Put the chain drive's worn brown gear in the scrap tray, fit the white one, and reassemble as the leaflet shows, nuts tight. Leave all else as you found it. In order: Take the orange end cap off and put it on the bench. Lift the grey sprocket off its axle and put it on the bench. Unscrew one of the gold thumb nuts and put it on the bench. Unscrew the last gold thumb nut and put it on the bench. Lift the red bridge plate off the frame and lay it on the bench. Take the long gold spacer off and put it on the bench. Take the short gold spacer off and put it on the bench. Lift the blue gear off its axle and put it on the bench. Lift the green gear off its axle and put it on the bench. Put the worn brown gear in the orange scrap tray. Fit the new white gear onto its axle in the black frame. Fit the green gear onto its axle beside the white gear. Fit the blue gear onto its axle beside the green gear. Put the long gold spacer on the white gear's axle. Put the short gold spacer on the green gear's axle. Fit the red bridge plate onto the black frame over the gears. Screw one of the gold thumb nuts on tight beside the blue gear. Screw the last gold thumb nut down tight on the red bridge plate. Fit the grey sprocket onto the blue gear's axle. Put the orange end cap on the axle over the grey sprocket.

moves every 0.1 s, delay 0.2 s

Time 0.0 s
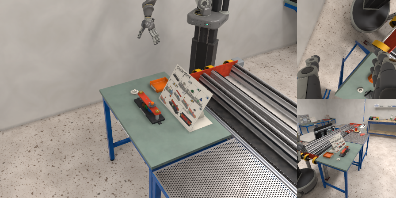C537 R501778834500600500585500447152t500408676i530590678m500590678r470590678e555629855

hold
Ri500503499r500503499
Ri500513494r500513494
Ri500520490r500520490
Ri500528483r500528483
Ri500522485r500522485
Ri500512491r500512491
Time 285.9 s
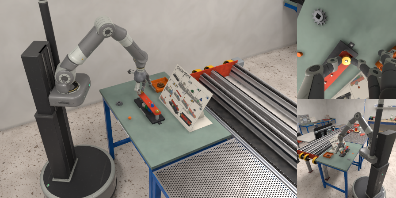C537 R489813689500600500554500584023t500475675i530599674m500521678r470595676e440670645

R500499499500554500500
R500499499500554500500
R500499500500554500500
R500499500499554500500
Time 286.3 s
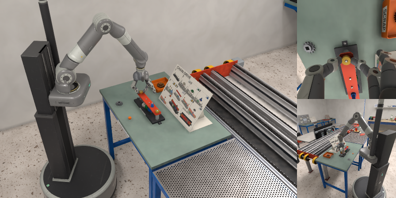C537 R489813689500600500599500515023t500475675i530595676m500521678r470594676e436668653

R500499500499554500500
R499499499500554500500
R499499499500554500500
R499499500500554500500
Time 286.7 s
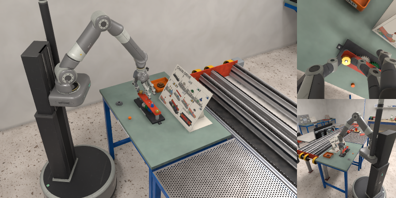C537 R489813689500600500578500437023t500475675i530595676m500521678r470594676e432668661

R500499500500554500500
R499499500500554500500
R499499500500554500500
R499499500499554500500
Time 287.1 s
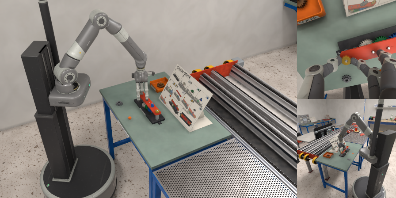C537 R489813689499600500505500400023t500475676i530595676m500521678r470594676e429668669

R500499500499554500500
R500499500500554499500t500510497m500485495
R499499500500554499500t500503499m500496499e490505518
R500499500500549500500t500499500m500501500
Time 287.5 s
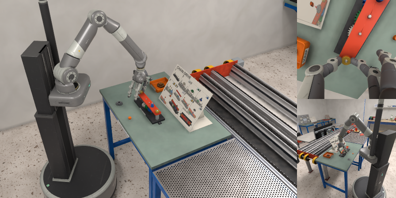C537 R488813689500600500429500429023t500475676i530595676m500521678r470594676e424670678

R500500500500529500500t500498500m500502500
Rt500497500m500503500
Rt500496500
Rm500502500
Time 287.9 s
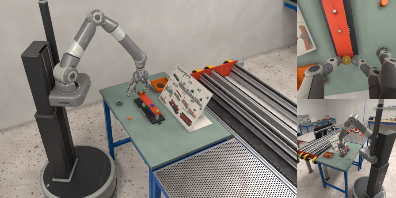C537 R488813689500600501402500479027t500473676i530595676m500524678r470594676e421672684

Ri500514492m500503500r500514493
R500499500500495500500i500522487r500517491
R500500499500475500500i500523485r500521488
R500500499500454500500i500516489r500517488
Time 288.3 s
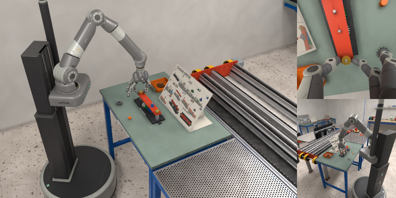C537 R488813689500600500402500478033t500470676i530602673m500526678r470601673e420672684

R500500499500446500500i500509493r500513490
R500500500500446500500i500505495r500506495
R500499500500446500500i500502498
R500499500500446500500i500502498r500504496
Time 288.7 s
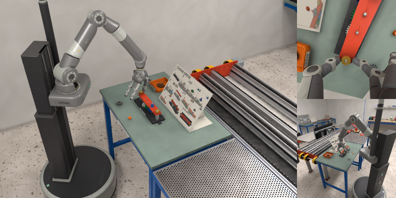C537 R488813689500600500438500422035t500470676i530623659m500528678r470620662e424670678

R501500500500446500500
R501500500500446500500r500502498
R500500500500446500500
R500499500500446501500
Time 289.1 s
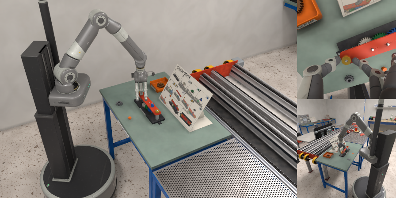C537 R489813689500600500517500401035t500470676i530625657m500528678r470621660e428668670

R500500500500446501500r500504496
R500500500500446500500
R500500500500446500500e510501478
R500500500500447501500r500504496
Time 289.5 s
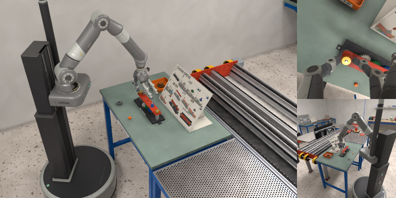C537 R489813689500600500585500447035t500470676i530625657m500528678r470622660e432667662

R500500499500447501500
R500500500501446500500
R500500500501446500500
R500500500500446500500
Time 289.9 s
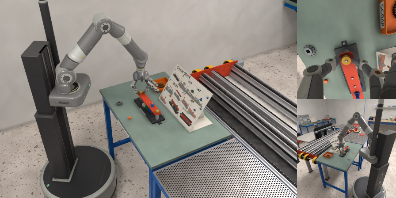C537 R489813689500600500596500527035t500470676i530625657m500528678r470621660e436668654

R500500500500446500500
R499500500500446500500
R499500500500446500500
R500500500500447500500
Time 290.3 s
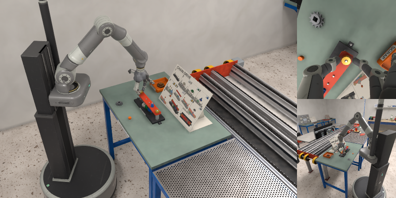C537 R489813689500600500544500590035t500470676i530625657m500528678r470621660e439669646

R500500500499446500500
R500500500499446500500
R500500500500446500500
R500500499500446500500
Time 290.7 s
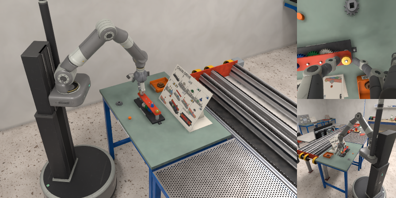C537 R488813689500600500463500593035t500470676i530625657m500528678r470621660e443672639

R499500499500447500500
R500500500500449500500
R500500500500449500500
R500500499500448500500t500503500m500496500r500503497e510512481
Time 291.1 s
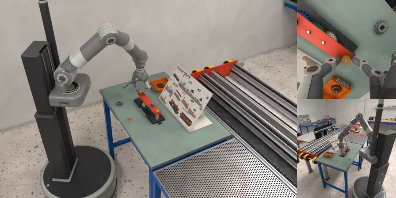C537 R488812689500600500407500536035t500470676i530625657m500528678r470621660e446675632

R499501499500447501500t500505500m500495500e516523468
R500501499500449500500t500505500m500495500e519533461
R501500500500467500500t500501500m500495500e512524473
Rt500499500m500495500
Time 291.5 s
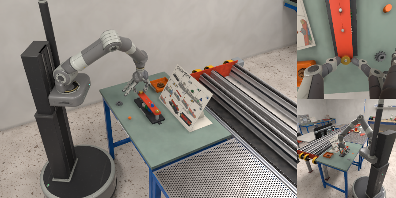C537 R488813689500600500409500458029t500472676i530625657m500524678r470621661e450681622

R499500501t500501500m500499500
Rt500506498i500498502m500492497r500503497
R500500500500503500500t500512496i500493506m500484493r500499501
R500500500500519500500t500516495m500478491r500495504e493485517
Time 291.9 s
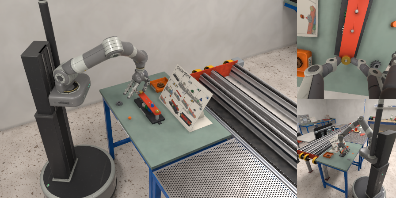C537 R488813689500600500419500441026t500473676i530625657m500522679r470620661e453687615

R500500500500539500500i500492506r500493505e485471533
R500499501500549500500i500492506r500492506e481470539
R500499500500552500500i500492506r500492505
R500499500500552500500i500492505r500492505
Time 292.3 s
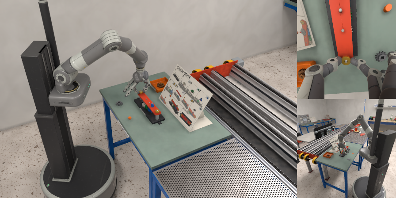C537 R488813689500600500403500477022t500475675i530617664m500520678r470614666e450681623

R500499500500552500500i500492505
R500499500500553500500i500492505r500493504
R500499500499553500500i500492505r500493504
R500499500499554500500i500492504
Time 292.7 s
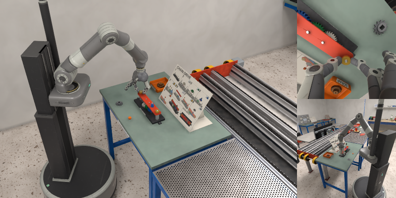C537 R488813689500600500416500554022t500475676i530607670m500521678r470606671e445674633

R500500500500555500500
R500499500500554500500i500496502r500497501
R500499500500554500500i500496502
R500500500500554500500
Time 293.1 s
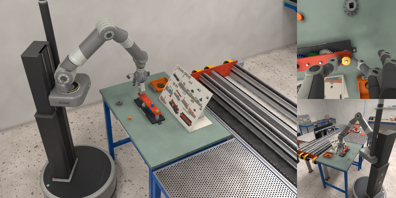C537 R488813689500600500484500599022t500475676i530598675m500521678r470600675e442671640

R500499499500555500500r500497501
R500499499500555500500
R500499499499554500500
R500499499499554500500
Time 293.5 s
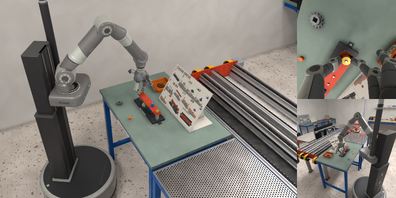C537 R489813689500600500563500578022t500475676i530595676m500521678r470596676e439669647

R500499499500555500500
R500499499500555500500
R500500499500555500500
R500500499500554500500
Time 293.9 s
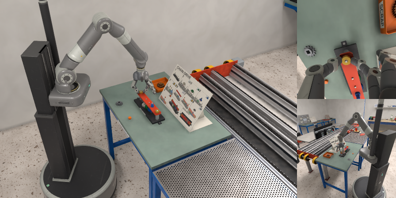C537 R489813689500600500600500505022t500475676i530595677m500521678r470595676e435668655

R499499499500554500500
R499499499499554500500
R499500500499554500500
R499500500500554500500
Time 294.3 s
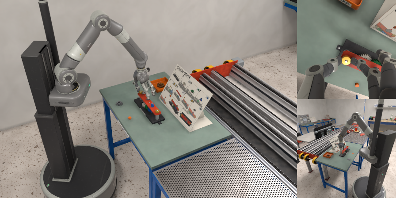C537 R489813689500600500570501429022t500475676i530595677m500521678r470595676e431668663

R499499500500555499500
R499499500500555500500
R499499500500555500500
R499500500500554500500
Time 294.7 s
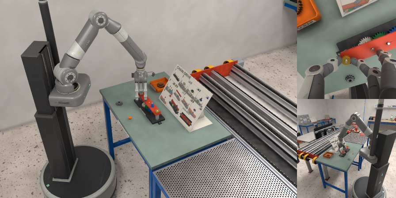C537 R488813689500600500493500400022t500475676i530595677m500521678r470595676e427668671

R499500500499554500500
R500499500499554500500
R500500500500555500500
R500499500500542500500
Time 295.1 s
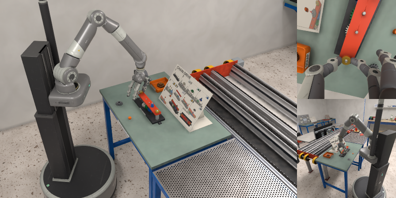C537 R488813689500600500421500438023t500475676i530595677m500521678r470595676e423671680

R500499500500520500500
hold
hold
Rt500510496m500484494
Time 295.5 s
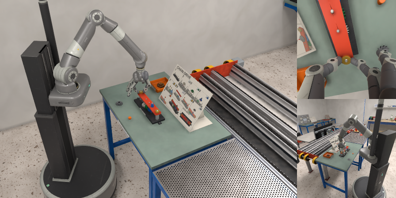C537 R488813689500600500401500483023t500475676i530595677m500521678r470595676e419673687

Rt500504499m500494498
Rt500499500m500501500
Rt500498500m500502500
Rt500497500m500503500
Rt500496500m500504500
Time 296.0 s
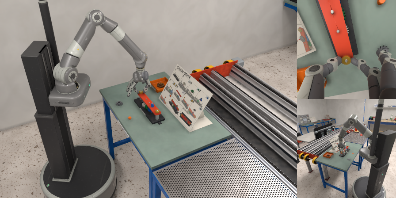C537 R488813689500600500401500483026t500474676i530595677m500523678r470595676e419673687

Rt500496500i500515492m500505500r500514492
Rt500498500i500522487m500503500r500517491
Ri500522486r500517490
Ri500515489r500514490
R500499500i500510492r500513490
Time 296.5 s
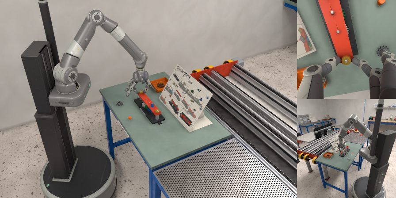C537 R488813689500600500401500483035t500470676i530607670m500528678r470605671e419673687

R500493500
R500487500i500504497r500506495
R499490499r500503498
Ri500501499
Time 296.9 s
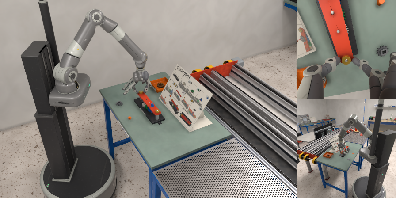C537 R488812689500600500401500483035t500470676i530623659m500528678r470622659e419673687

hold
R500500501
hold
hold
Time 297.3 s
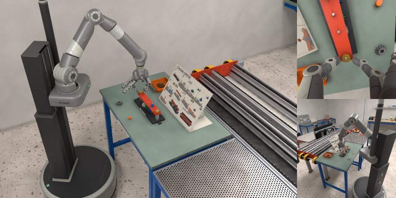C537 R488809689500600500401500483035t500470676i530624657m500528678r470625657e417671686

hold
hold
R500499500
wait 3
Rt500497501m500503501
Rt500482505m500518504
Rt500459506m500540505
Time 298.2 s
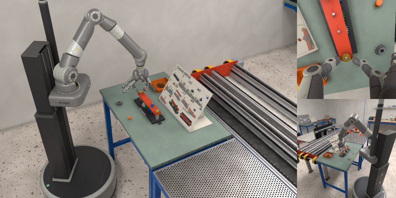C537 R488809689500600500401500483035t500470676i530625657m500528678r470625657e417671686

Rt500446500m500553500
Rt500456496m500545495
R500500500
Rt500484495
